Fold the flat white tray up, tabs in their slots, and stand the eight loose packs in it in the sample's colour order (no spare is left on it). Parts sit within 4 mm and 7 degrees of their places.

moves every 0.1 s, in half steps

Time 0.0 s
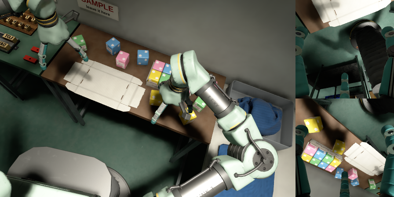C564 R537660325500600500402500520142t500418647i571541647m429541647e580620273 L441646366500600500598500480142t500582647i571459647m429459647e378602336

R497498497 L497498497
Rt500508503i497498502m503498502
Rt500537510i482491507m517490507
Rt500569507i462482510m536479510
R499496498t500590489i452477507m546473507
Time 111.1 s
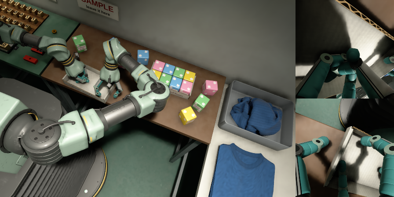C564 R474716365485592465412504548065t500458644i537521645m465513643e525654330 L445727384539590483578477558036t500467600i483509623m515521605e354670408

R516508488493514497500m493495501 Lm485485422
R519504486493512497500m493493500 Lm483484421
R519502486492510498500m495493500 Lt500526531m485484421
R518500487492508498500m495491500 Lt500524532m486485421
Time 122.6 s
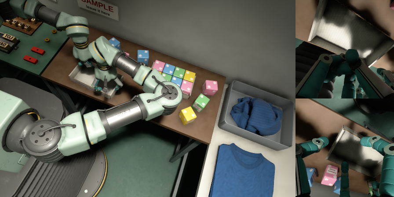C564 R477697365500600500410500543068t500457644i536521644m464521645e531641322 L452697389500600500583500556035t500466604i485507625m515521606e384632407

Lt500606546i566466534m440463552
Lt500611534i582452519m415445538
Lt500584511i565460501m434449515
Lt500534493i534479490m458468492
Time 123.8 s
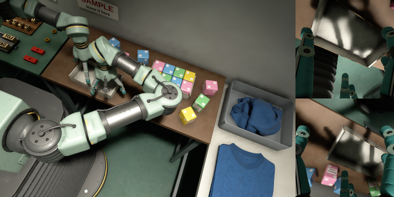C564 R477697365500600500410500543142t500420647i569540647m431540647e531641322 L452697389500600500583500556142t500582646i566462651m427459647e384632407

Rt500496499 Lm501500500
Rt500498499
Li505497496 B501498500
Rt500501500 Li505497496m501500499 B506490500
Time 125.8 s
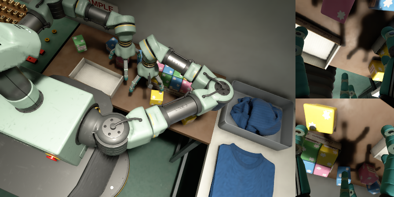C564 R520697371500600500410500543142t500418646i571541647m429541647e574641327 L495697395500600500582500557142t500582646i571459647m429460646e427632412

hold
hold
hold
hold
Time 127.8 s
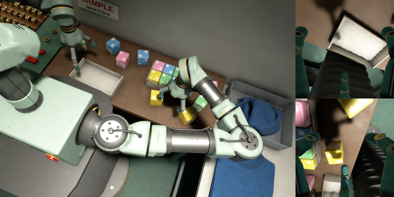C564 R553692346499600500439500421096t500441647i546527647m452528647e583633284 L437687401501600500582499557142t500582646i571459647m429460646e371625417

R585498433502388499500t500504500i498498500m502499500 L334486513
R575502439499394498500t500503500i501500500m501500500 L334484513
R559508451499420498500i498498500m502499500 L339484513
R542514465499450498500t500502500i498499500m502499500 L349486514501500502500
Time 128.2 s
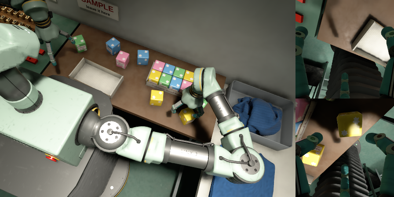C564 R565693337500600500484500401092t500445647i546526647m454527647e581635269 L413685403501600500582499557142t500582646i571459647m429459646e345624407

R524514478t500501500i499499500 L377488510
Ri502501500m499500500 L407492506
L443494503
hold
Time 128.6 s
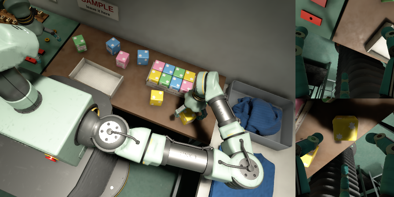C564 R567695335500600500491500400092t500445647i546526647m454527647e580635266 L399684404501600500582499557142t500582646i571459647m429459646e329626396

hold
hold
hold
R497512499
R497528499t500504500i497498500m503498500
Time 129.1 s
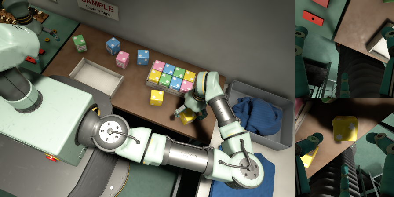C564 R567695335500600500491500400092t500445647i547527647m453527647e580636266 L398684405500600500582500557142t500582646i571459647m429459646e328626395

R497554499500502500500t500502500i497499500m502499500
R497570499i497499500m502499500
R497572499i499500500
R499562498t500502500i498499500m503499500
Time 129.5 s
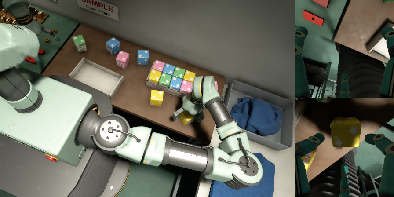C564 R567703336500600500490500400087t500448647i544526647m455526647e580637267 L398684405500600500582500557142t500582646i571459647m429459646e328626395

R499540498t500503500i497498500
Rt500511500i490494500m509495500
R498506497502500499500t500512500m510494500
Rt500502499i497498499m503498499
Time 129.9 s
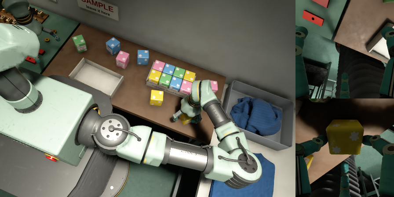C564 R567709336500600500490500400070t500457647i537521647m463522647e580637268 L398684405500600500582500557142t500582646i571459647m429459646e328626395

Rt500502499i496498499m504498499
R499498498t500503500i498499500
Rt500505500i497498500m504498500
R497496499
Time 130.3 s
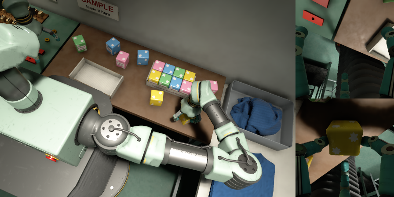C564 R567710335500600500490500400064t500459647i535521647m466520646e580637267 L398684405500600500582500557142t500582646i571459647m429459646e328626395

R497482499i497498500
R497462499t500503500m502499500
R499426498
R496396498m501499500
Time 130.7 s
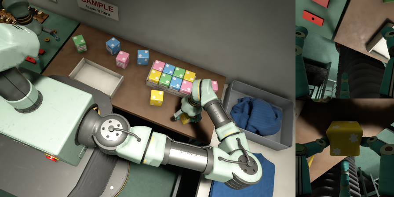C564 R567706335500600500490500400060t500461647i533520647m469519646e580637267 L398684405500600500582500557142t500582646i571459647m429459646e328626395

R489386502500498500500t500502500i498498500m501499500
R475394506500492500500
R449420517500476500500
R424446529500460500500e513476563 Le500500500
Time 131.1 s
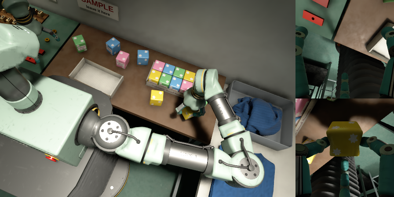C564 R564690336500600501493501400059t500462647i533520647m469518646e580635268 L398684405500600500582500557142t500582646i571459647m429459646e328626395

R393470543500442500500e515470592
R369484551498430501500
R354492557500424500500
R347496557500420500500
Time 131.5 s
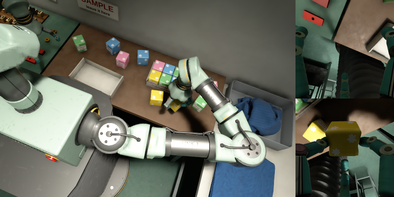C564 R550687342500600500520500402059t500462647i533520647m469518646e582630282 L398684405500600500582500557142t500582646i571459647m429459646e328626395

R344498559500420500500
R344498559500418500500
R344498559498420501500
R344498559500420500500
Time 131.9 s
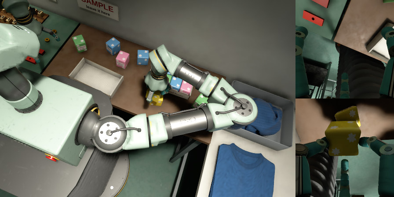C564 R525687353501600500561500421059t500462647i533520647m469518646e580626310 L398684405500600500582500557142t500582646i571459647m429459646e328626395

R344498559500420500500
R343498558501418502500
R344498559499418503500
R344498559499418503500
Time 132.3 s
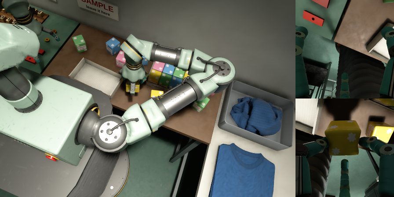C564 R502687362501600500588499453059t500462647i533520647m469518646e568624338 L398684405500600500582500557142t500582646i571459647m429459646e328626395

R344498559501420502500
R344498559501420502500
R344498559501420502500
R345498558500420500500
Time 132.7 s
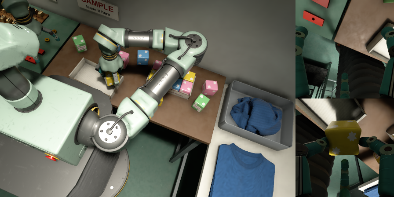C564 R479687371500600500600500492059t500462647i533520647m469518646e548621360 L398684405500600500582500557142t500582646i571459647m429459646e328626395

R345498558500420500500
R347498557500420500500
R353498556501420502500
R365500551501424502500
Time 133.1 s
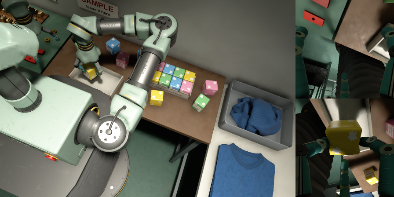C564 R456687380501600499595499532059t500462647i533520647m469518646e525618373 L398684405500600500582500557142t500582646i571459647m429459646e328626395

R393504540501440502500
R425508528501460502500
R457506515
hold
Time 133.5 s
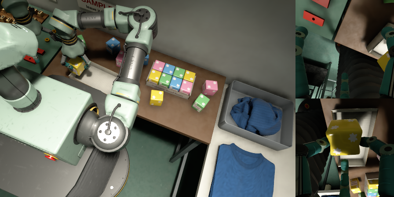C564 R442688386501600500583500556059t500462647i533520647m469518646e511618377 L397684405500600500582500557142t500582646i571459647m429459646e328626395

hold
hold
R501498497
hold
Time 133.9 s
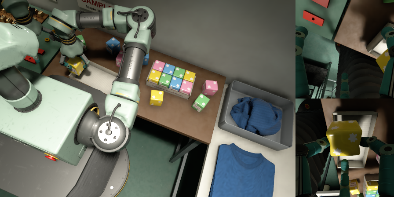C564 R441688386500600500582500557059t500462647i533520647m469518646e510618377 L398684405500600500582500557142t500582646i571459647m429459646e328626395

hold
hold
R503498498
R505498497
hold
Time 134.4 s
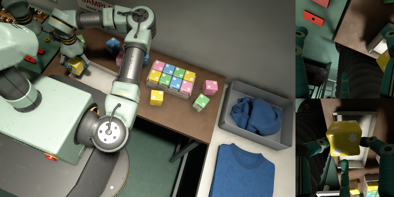C564 R442689386500600500582500557059t500462647i533520647m469518646e510618377 L398684405500600500582500557142t500582646i571459647m429459646e328626395

hold
hold
hold
R501502497500506500500
R501510497500512500500
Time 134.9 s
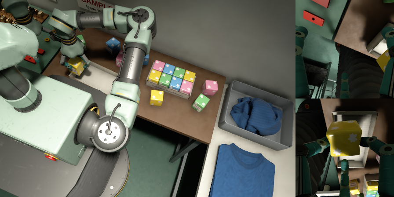C564 R442689386500600500583500556058t500462647i533520647m469518646e510618377 L398684405500600500582500557142t500582646i571459647m429459646e328626395

R501522497
R501534497
R501544497
R501552497
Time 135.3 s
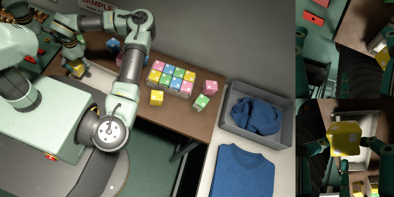C564 R442694387500600500585500552058t500462647i533520647m469518646e510621378 L398684405500600500582500557142t500582646i571459647m429459646e328626395

R498556497
R495558496503502501500
R492554495
R492550495
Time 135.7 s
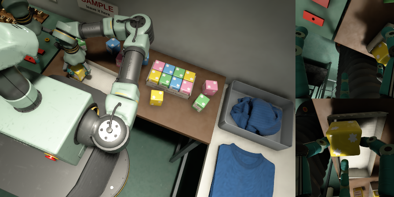C564 R441703386500600500586500552058t500462647i533520647m469518646e509627379 L398684405500600500582500557142t500582646i571459647m429459646e328626395

R493544497
R498536497500500500500
R499526498
R501516497m499500500
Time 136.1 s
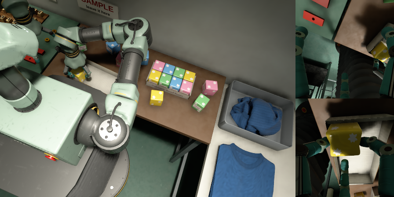C564 R440708386500600500586500551058t500462647i533520647m469518646e508631379 L398684405500600500582500557142t500582646i571459647m429459646e328626395

Rt500499500i501500500m497502501
R502502496t500493500i506503500m492505501
R504498495t500490500i509504500m490506500
Rt500491500i508504500m491505500
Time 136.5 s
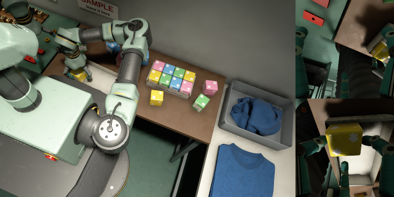C564 R440709386500600500586500552074t500454647i539523647m461522647e508632379 L398684405500600500582500557142t500582646i571459647m429459646e328626395

hold
R502494496
R501484497
R502466496
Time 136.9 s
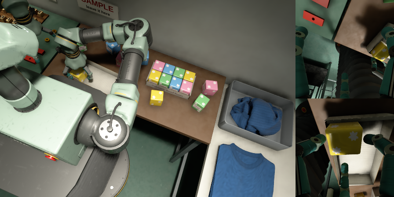C564 R441708386500600500586500551082t500451647i542525647m458524647e508632379 L398684405500600500582500557142t500582646i571459647m429459646e328626395

R504438495
R509414492 L503498498t500495500i496502500m504502500
R522408486 L516498499500496500500t500487500i489506500m511506500
R541414475e543446483 L533500501499488498500t500487500i490506500m511506500
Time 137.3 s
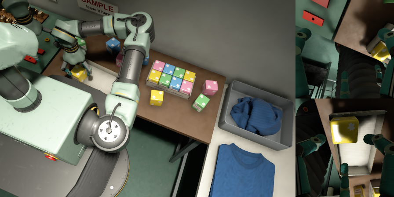C564 R442697385500600501586500552082t500451647i542525647m458524647e510624378 L398684405500600500582500557130t500572646i564463647m437464647e329626395

R570434461e574462475 L569502504498478497500t500491500i491506499m510505499
R599452448 L603504507497466495500t500494501i491506500m510506500
R621464437 L633506509496456493500t500496500i490506500m510506500
R635470430 L650508510494450494500t500496500i490505500m505503500
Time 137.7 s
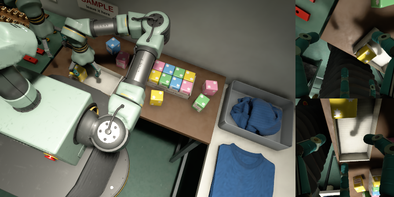C564 R456690378500600501586500552082t500451647i542525647m458524647e522619374 L412685406503600499571499570106t500564647i552470647m449471647e339625403

R640472425 L659508510496448493500t500494500i496502500m504503500
R640474425 L659510510495446492500t500492500i496502500m503502500
R635474426 L661510509495446492500t500501500
R626476429 L662510510495446492500t500502500i495503500m504502500
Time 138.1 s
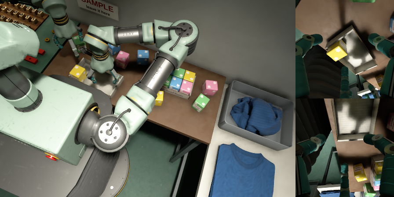C564 R474687369500600501586500551082t500451647i542525647m458524647e542616363 L433687408506600497553499585096t500558647i548472647m452472646e359628414

R602480441 L662510510493446493500t500497500i499501500m501500500
R577486457 L662510510491446494500t500494500
R547490473 L662510510491446494500t500496500i498501500m503501500
R524494485 L660508511491446494500t500498500i501499500m499500500
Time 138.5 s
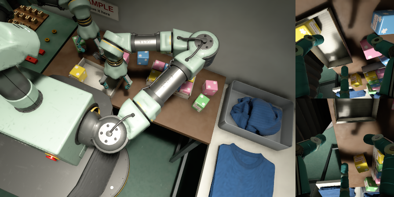C564 R488684362500600501586500552082t500451647i542525647m458524647e555614351 L460689410510599495524502597091t500556647i546474647m454473646e381632419

L660510511491446494500m499500500
L658508512490446492500
L648512512490446492500
L635514508491450494500
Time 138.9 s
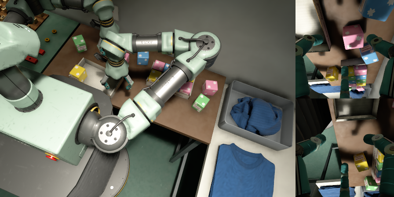C564 R489684362500600500586500552082t500451647i542525647m458524647e556614350 L483691413515599493497507600093t500555647i547473647m453473647e402637419

L602518505494462494500
L568522503
L536516501
hold
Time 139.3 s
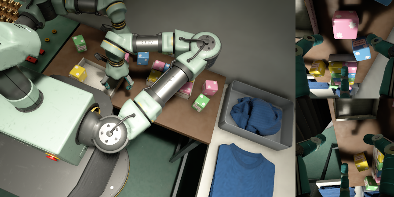C564 R489684361500600500586500552082t500451647i542525647m458524647e556614350 L495694413517598493484510598093t500555647i547473647m453473647e413640417

hold
L499500498500500500500
hold
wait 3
R494498499
